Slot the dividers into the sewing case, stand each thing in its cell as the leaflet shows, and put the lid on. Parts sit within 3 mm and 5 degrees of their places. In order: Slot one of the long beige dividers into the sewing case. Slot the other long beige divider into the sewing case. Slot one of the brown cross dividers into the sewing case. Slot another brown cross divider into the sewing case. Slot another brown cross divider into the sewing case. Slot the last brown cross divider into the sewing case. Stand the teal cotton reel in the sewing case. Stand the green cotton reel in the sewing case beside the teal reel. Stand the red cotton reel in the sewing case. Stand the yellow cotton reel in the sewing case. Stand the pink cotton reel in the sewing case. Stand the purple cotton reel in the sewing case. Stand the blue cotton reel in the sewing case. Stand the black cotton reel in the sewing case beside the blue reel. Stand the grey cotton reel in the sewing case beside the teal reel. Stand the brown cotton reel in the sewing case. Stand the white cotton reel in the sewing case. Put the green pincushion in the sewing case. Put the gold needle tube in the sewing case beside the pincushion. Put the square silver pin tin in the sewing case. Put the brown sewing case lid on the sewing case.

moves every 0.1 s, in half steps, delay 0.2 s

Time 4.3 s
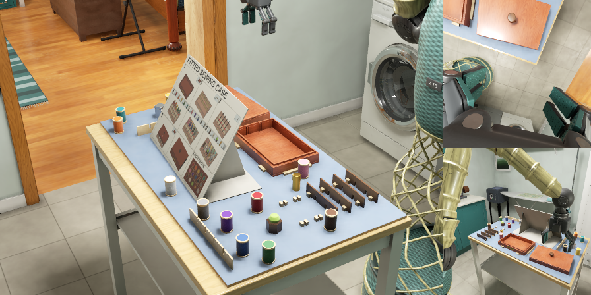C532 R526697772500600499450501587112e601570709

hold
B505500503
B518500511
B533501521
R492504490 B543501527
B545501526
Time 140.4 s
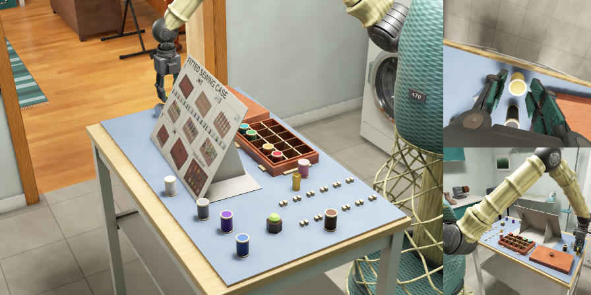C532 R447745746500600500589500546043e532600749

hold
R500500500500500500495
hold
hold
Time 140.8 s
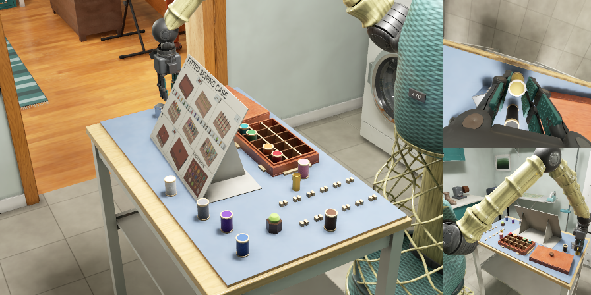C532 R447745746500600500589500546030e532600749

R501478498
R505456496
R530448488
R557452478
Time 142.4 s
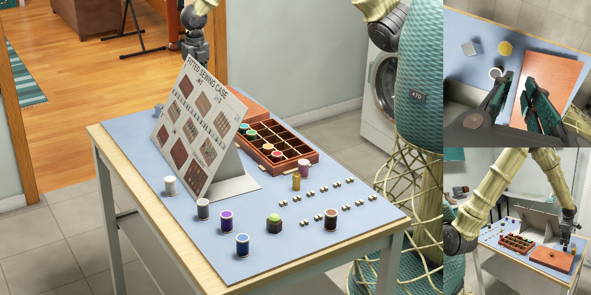C532 R472730736500600500589500546026e550581743

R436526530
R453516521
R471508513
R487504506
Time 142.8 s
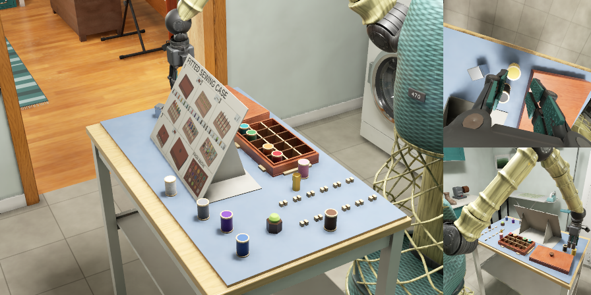C532 R458736742501600500589499546046e541589746

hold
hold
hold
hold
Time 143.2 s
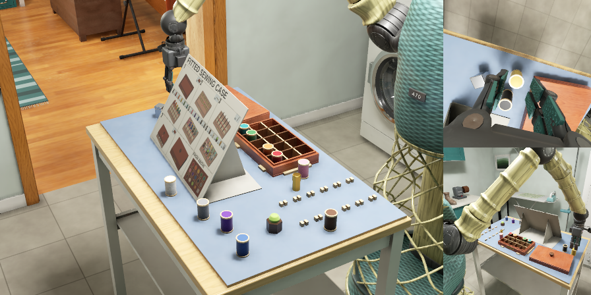C532 R455737744500600500589500546046e538592747

R501498498
hold
hold
R498516499
R497534498e482520503
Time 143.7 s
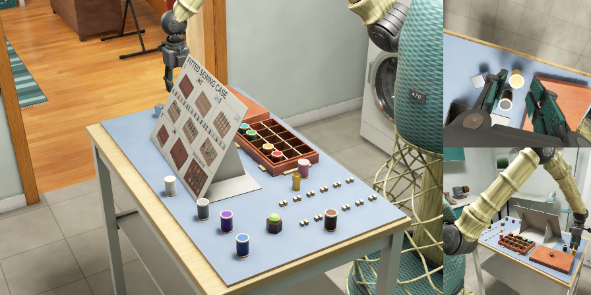C532 R455737744500600500589500546046e539592747

R498538499e482522503
R500528500e486514501
R501510498e493506500
R504500498e497502501
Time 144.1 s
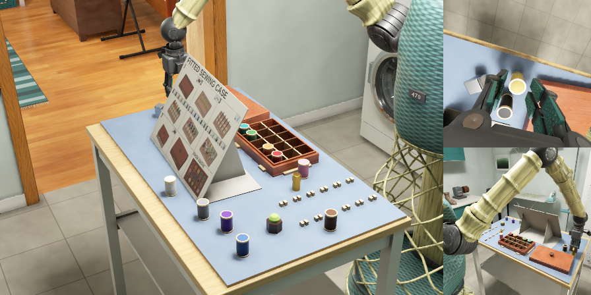C532 R455744744500600500589500546047e536596747

hold
R500500500
hold
hold
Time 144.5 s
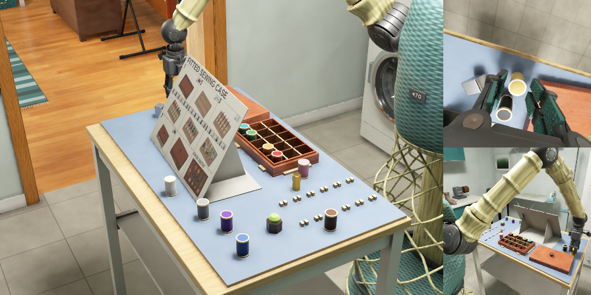C532 R455745743500600500589500546046e535596747

R503498499500500500480
hold
hold
hold
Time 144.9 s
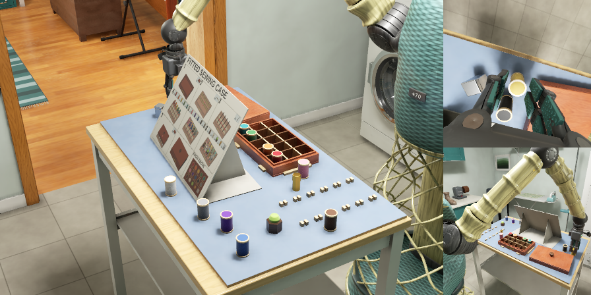C532 R455745744500600500589500546035e535596748

hold
R501498498502500501496
hold
hold
R500478500
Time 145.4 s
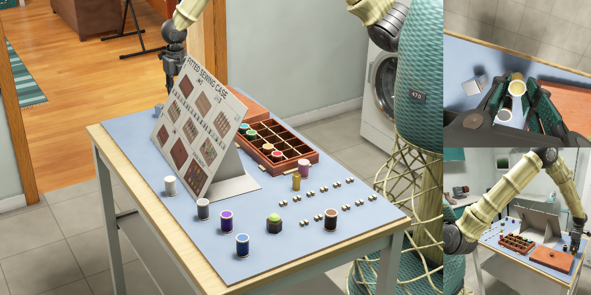C532 R455745744500600500589500546030e535596747

R505456499
R531448483
R559454470
R578462462500500500500e555448486
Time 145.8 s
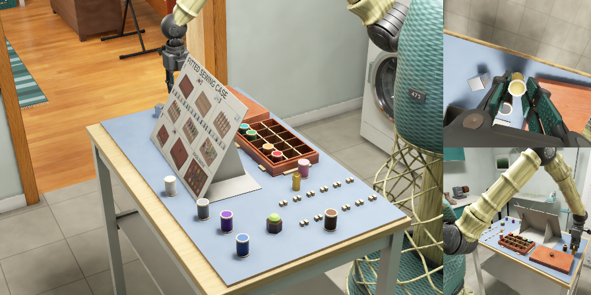C532 R456739743500600500589500546030e537594747

R587472459
R590480453
R589484448
R581488437
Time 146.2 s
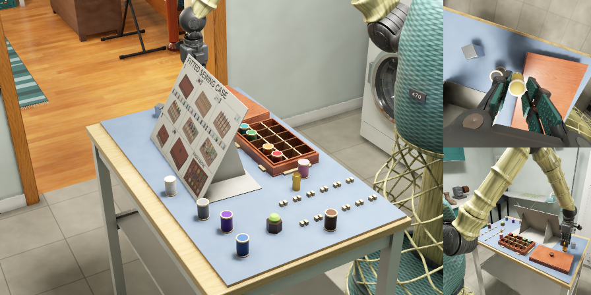C532 R473732735499600500589501546030e549582743

R575490428e538472462
R566492420e533476459
R557492415e529480450
R553492410e527484446
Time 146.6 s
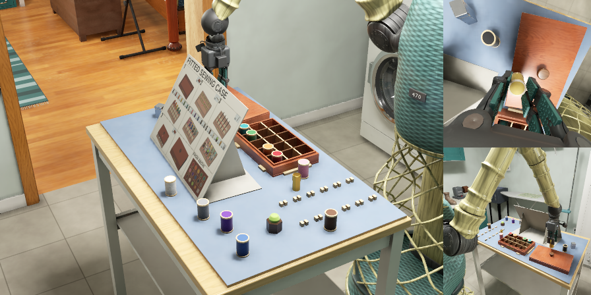C532 R490729720499600501589500546030e559574733

R550492407498500499500e530486446
R549492408e530488446
R549492408e529490447
R548492407e529492447
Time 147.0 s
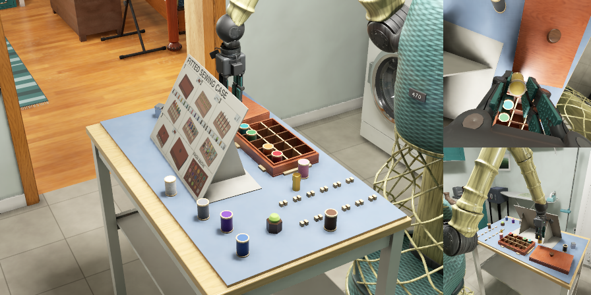C532 R502728701500600501589500546030e566570720

R548494407e529494447
R548496407497500498500e529496447
R547500409e527498446
R542508413e519504448
